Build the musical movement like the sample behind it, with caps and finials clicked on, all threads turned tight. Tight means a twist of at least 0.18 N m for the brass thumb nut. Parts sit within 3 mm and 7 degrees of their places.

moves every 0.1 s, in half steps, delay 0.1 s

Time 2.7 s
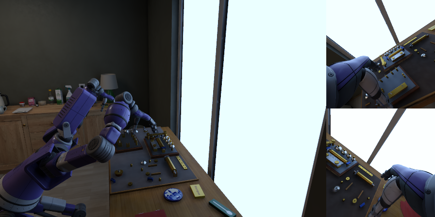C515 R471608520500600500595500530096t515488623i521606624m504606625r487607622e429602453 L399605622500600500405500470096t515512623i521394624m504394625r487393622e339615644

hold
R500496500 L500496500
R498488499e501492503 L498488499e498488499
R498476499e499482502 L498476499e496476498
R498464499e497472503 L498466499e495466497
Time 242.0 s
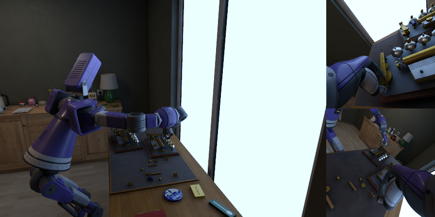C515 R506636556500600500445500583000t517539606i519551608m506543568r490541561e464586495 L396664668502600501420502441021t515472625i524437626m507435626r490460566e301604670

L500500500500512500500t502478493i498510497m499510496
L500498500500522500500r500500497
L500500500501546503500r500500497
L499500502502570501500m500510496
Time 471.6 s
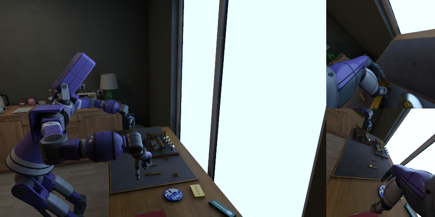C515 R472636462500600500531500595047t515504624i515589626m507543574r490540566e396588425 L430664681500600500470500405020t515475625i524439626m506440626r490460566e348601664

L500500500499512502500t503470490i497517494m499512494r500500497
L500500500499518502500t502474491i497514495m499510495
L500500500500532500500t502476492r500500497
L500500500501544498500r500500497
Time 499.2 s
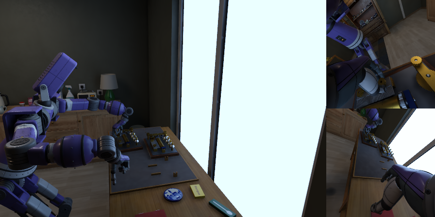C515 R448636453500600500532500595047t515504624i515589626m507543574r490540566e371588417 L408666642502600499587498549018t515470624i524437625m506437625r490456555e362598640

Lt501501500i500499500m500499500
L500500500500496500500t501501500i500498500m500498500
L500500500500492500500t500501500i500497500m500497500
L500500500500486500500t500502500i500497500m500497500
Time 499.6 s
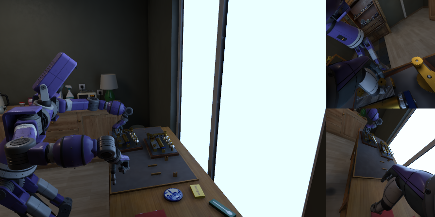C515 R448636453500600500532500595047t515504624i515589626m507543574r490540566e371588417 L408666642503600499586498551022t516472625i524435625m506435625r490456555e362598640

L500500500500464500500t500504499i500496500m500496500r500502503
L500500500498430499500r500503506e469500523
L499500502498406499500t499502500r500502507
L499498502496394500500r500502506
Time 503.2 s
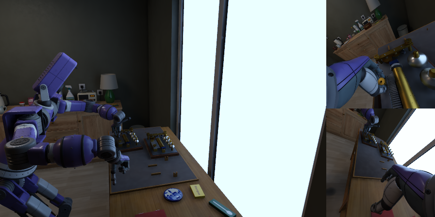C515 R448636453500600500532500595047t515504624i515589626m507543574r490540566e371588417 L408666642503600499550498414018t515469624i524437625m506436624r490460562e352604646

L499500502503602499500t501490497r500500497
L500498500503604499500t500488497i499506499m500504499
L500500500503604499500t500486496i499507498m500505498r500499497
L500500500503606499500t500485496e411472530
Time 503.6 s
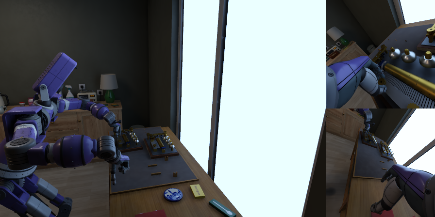C515 R448636453500600500532500595047t515504624i515589626m507543574r490540566e371588417 L407666642502600500477500403018t515470624i524437626m506437625r490460559e339600653

L500500500503606499500r500499498
L500500500503606499500r500499499
L500500500501598498500
L500500500500592500500m500506498r500499499
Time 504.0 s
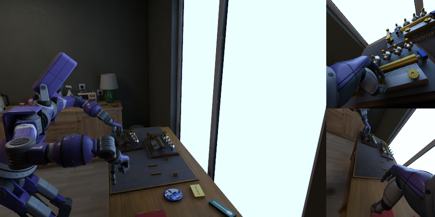C515 R448636453500600500532500595047t515504624i515589626m507543574r490540566e371588417 L407666642502600500415502447017t515469624i524437625m506436625r490458557e321595658

L502500501500582500500e472484503
L502500501501570498500
L502500501501564498500
L502500501503560499500
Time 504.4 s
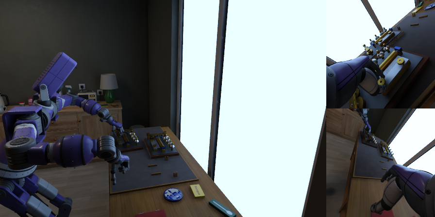C515 R448636453500600500532500595047t515504624i515589626m507543574r490540566e371588417 L407666642502600499400502503017t515469624i524437625m506436625r490458556e314592659

L502500501503560499500
L503500499503560499500
L501500498501562498500e529504498
L501500498502570501500
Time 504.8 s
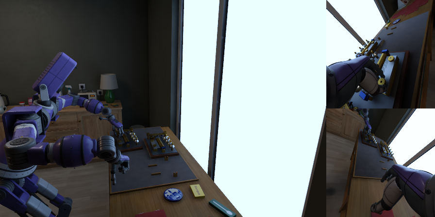C515 R448636453500600500532500595047t515504624i515589626m507543574r490540566e371588417 L407666642502600500411502546017t515469624i524437625m506437625r490458556e316593658

L503500499502588501500
L501500498502600501500e579514486
L501500498503604499500
L501500498503608499500t499486496i498508498r500499500
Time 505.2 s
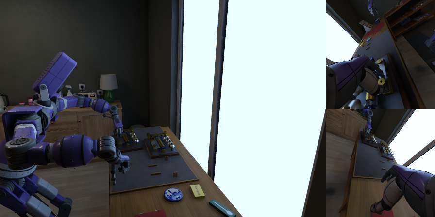C515 R448636453500600500532500595047t515504624i515589626m507543574r490540566e371588417 L407666642503600500457501590017t516469624i524437625m506437625r490458556e328595657

L501500498504608502500e604512460
L501500498504610502500
L499500497504606502500
L499500497505606503500e577498452
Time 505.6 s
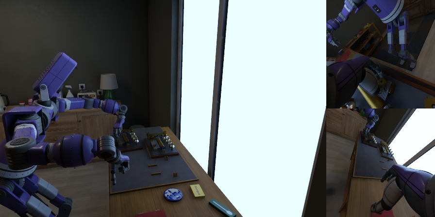C515 R448636453500600500532500595047t515504624i515589626m507543574r490540566e371588417 L408666642504600499535500594017t516469624i524437626m506437625r490457556e349598649

L499500497505608503500
L499500497505590503500
L499500497503548503500t498486496
hold
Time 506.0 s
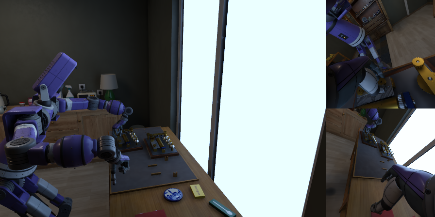C515 R448636453500600500532500595047t515504624i515589626m507543574r490540566e371588417 L408666642504600499586497551017t516470624i524437626m506437625r490457556e361597641

hold
hold
L499500497502500501500t499492498i499504499m500503499
L499500497502498501500t500499500i500501500m500501500
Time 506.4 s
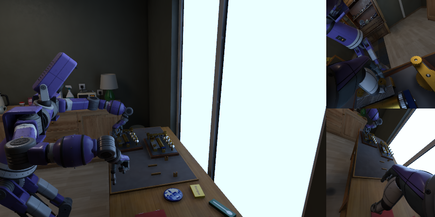C515 R448636453500600500532500595047t515504624i515589626m507543574r490540566e371588417 L408666642503600499587498549017t515470624i524437626m506437625r490457556e362597640

L498500499502496501500t500501500i500499500m500499500
L498500499502494501500t500501500i500498500m500498500
L500500500499488502500t500502500i500498500m500497500
L500500500499476502500t500502500i500497500m500497500
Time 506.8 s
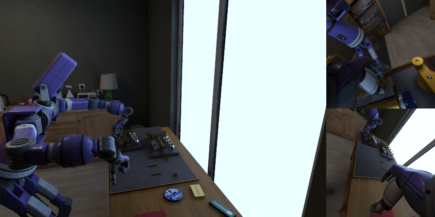C515 R448636453500600500532500595047t515504624i515589626m507543574r490540566e371588417 L408666642503600499585497552022t516472625i524435626m506436625r490457556e362597641

L500502500499444502500t500504500i500495500m500496500r500501503e481500513
L498502499498414499500r500501505
L497500501497396501500r500501505
L497500501497394501500i500500499r500501505e420496549
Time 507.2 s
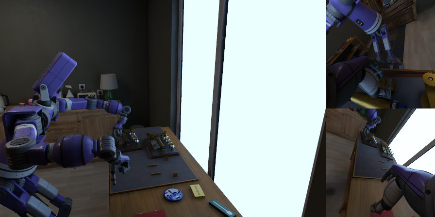C515 R448636453500600500532500595047t515504624i515589626m507543574r490540566e371588417 L408667641503600500551498586030t515476625i524430626m506432625r490458559e357598644

L499498502496394500500r500501505
L497498501496396500500r500502504
L497500501496394498500r500501503e397484536
L498500499496394498500
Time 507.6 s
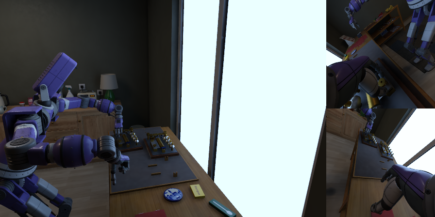C515 R448636453500600500532500595047t515504624i515589626m507543574r490540566e371588417 L408667642502600500474500596030t515476625i524431625m506431625r490459565e338597654

L498498499496404498500
L498500499497410501500
L500500500498422499500
L501500498496432498500
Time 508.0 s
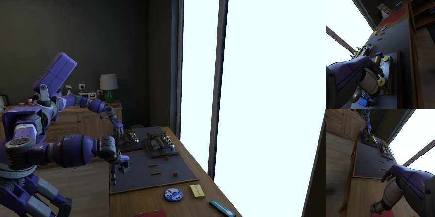C515 R448636453500600500532500595047t515504624i515589626m507543574r490540566e371588417 L407667642502600500417501556030t515476625i524431625m506431625r490460566e321593658

L499500497496438498500
L499498497498440499500
L500500500497440501500
L500500500497438501500
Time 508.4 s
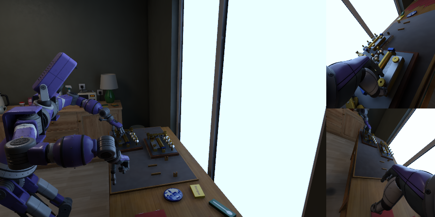C515 R448636453500600500532500595047t515504624i515589626m507543574r490540566e371588417 L407667642502600500401502513030t515476625i524431625m506431625r490460566e314592659

L500500500498438499500
L502500501498428499500
L502500501498412499500e541506497
L504498502498402499500
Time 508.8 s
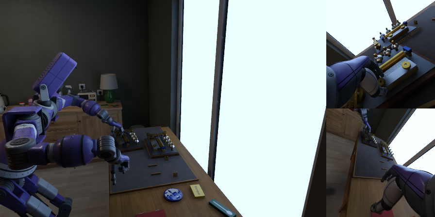C515 R448636453500600500532500595047t515504624i515589626m507543574r490540566e371588417 L407667641502600499407501462030t515476625i524431625m506431625r490460566e316593658

L504498502498398499500
L502502501497392501500
L500502500498394504500e593516475
L500500500498394504500
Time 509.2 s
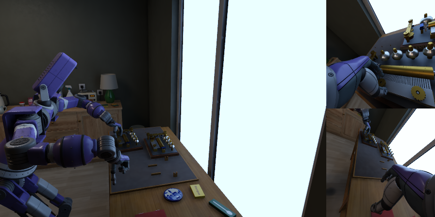C515 R448636453500600500532500595047t515504624i515589626m507543574r490540566e371588417 L408667642504600499460500408030t515476625i524431625m506431625r490460566e330596656

L500500500497394503500
L498502499497396503500t500493499i500504500m501505500e571518465
L498500499497396503500
L501498498499416502500m500505500
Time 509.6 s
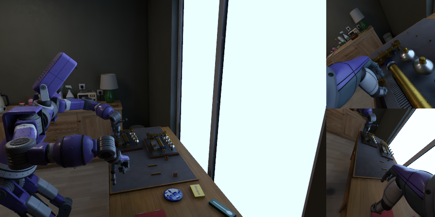C515 R448636453500600500532500595047t515504624i515589626m507543574r490540566e371588417 L408666642503600499538498407025t515473625i524433625m506433625r490460566e348600649

L501502498499458502500t500501500i500504500m500504500
L500502500m499500500
L500500500500504500500t500499500i500499500m500501499
L500500500500510500500t501492498i499501499m500504498r500500499
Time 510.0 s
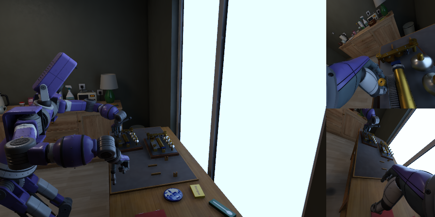C515 R448636453500600500532500595047t515504624i515589626m507543574r490540566e371588417 L407666642503600500562498422022t515473624i524436625m506436626r490460566e354603645

L500500500500514500500t501489497i499503499m500505498r500500497
L500500500500536500500t500494499i499502500m500503499
L500500500503570499500t500494499i500502500m500504499r500500497e465480523
L499500502503596499500t500493498i500503499r500500497
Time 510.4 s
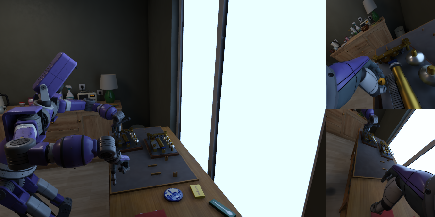C515 R448636453500600500532500595047t515504624i515589626m507543574r490540566e371588417 L408667642502600499544498410019t516470624i523435625m506436625r490460563e352602647

L500500500503604499500t500491498i500504499m500505499
L500500500503604499500t500490497m500505498r500500497
L500500500503604499500t500488497i499504499m500506498r500500497e418478530
L500500500503602499500m500506497
